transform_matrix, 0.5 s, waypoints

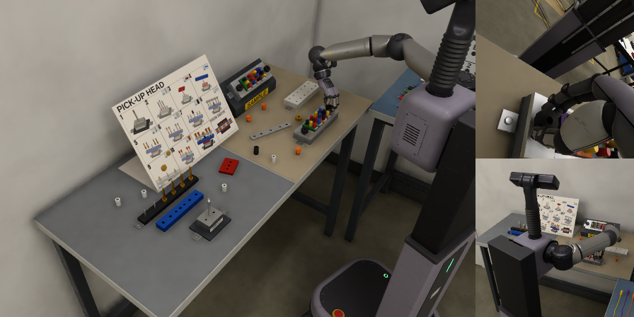R 491 -121 894, 1 0 -100, -98 18 -1, 18, tips 14 23 105, 20 54 105, 6 55 105, -8 36 47. Base. Camera -399 1012 1833, 60 -46 -65, -61 -79 0
matrix: -0.180 -0.984 0.007 0.491 -0.984 0.180 -0.003 -0.121 0.001 -0.008 -1.000 0.894; gripper: 0.018; thumb: 0.014 0.023 0.105; index: 0.020 0.054 0.105; middle: 0.006 0.055 0.105; ring: -0.008 0.036 0.047
base: 0.000 0.000 0.000

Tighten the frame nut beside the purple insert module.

matrix: -0.817 -0.576 -0.002 0.491 -0.576 0.817 0.002 -0.119 0.001 0.003 -1.000 0.895; gripper: 0.029; thumb: 0.013 0.016 0.105; index: 0.020 0.061 0.105; middle: 0.005 0.061 0.106; ring: -0.008 0.035 0.049
